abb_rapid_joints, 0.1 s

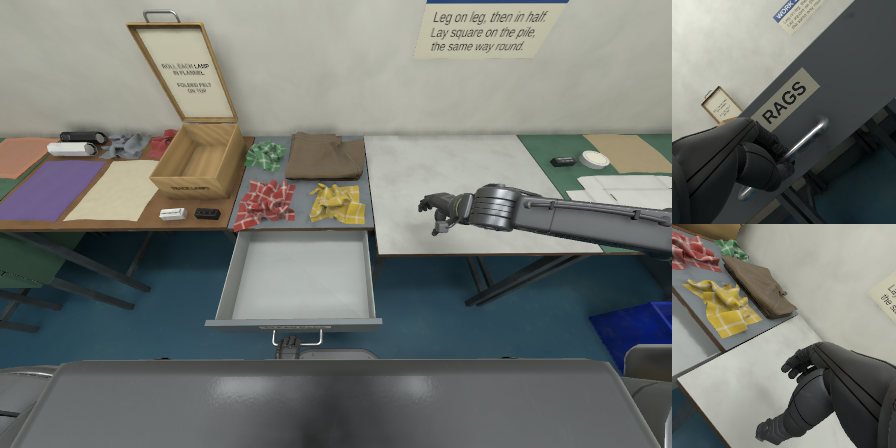R joints 96 71 -121 126 37 -46 68, 462 -247 920, 3 1 -100, 98 21 3, 64, tips 12 1 105, 17 77 105, 3 77 105, -11 78 102, -23 76 91. L joints -21 31 -70 89 -92 -70 122, 198 113 661, 56 0 -83, -83 1 -56, 0, tips 14 -40 102, 18 -46 104, 4 -44 103, -10 -47 102, -23 -53 92. Torso joints 750. Base. Head 0 56. Camera 124 -1 1408, 56 0 -83, 0 -100 0
T_ROB_R: MoveAbsJ [95.7,70.9,-120.8,126.4,37.3,-46.2,67.6], vmax, fine, tool0;
T_ROB_R: g_MoveTo 63.8;
T_ROB_R: Set_thumb [12.4,1.0,104.6];
T_ROB_R: Set_index [17.4,77.4,105.1];
T_ROB_R: Set_middle [3.3,77.3,105.1];
T_ROB_R: Set_ring [-10.6,77.8,102.4];
T_ROB_R: Set_little [-22.7,75.9,91.3];
T_ROB_L: MoveAbsJ [-20.6,30.7,-69.7,89.2,-91.9,-70.5,121.8], vmax, fine, tool0;
T_ROB_L: g_MoveTo 0.0;
T_ROB_L: Set_thumb [13.5,-39.6,101.8];
T_ROB_L: Set_index [17.5,-46.2,103.8];
T_ROB_L: Set_middle [4.1,-44.1,102.9];
T_ROB_L: Set_ring [-10.2,-47.2,101.6];
T_ROB_L: Set_little [-23.3,-53.0,91.8];
Set_torso [749.8];
Set_base [0.0,0.0,0.0];
Set_head [-0.1,56.0];

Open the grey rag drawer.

T_ROB_R: MoveAbsJ [95.7,71.0,-120.8,126.4,37.1,-46.1,67.6], vmax, fine, tool0;
T_ROB_R: g_MoveTo 63.9;
T_ROB_R: Set_thumb [12.5,1.4,104.3];
T_ROB_R: Set_index [17.4,77.6,105.1];
T_ROB_R: Set_middle [3.4,77.7,105.1];
T_ROB_R: Set_ring [-10.6,77.2,102.3];
T_ROB_R: Set_little [-23.4,78.9,90.1];
T_ROB_L: MoveAbsJ [-22.5,30.8,-68.5,90.3,-92.7,-70.1,121.8], vmax, fine, tool0;
T_ROB_L: Set_thumb [19.3,-72.5,76.8];
T_ROB_L: Set_index [16.1,-26.8,94.0];
T_ROB_L: Set_middle [4.2,-38.1,99.5];
T_ROB_L: Set_ring [-10.2,-43.6,100.1];
T_ROB_L: Set_little [-22.9,-48.6,90.9];
Set_base [-0.1,0.0,0.0];
Set_head [-0.3,56.0];
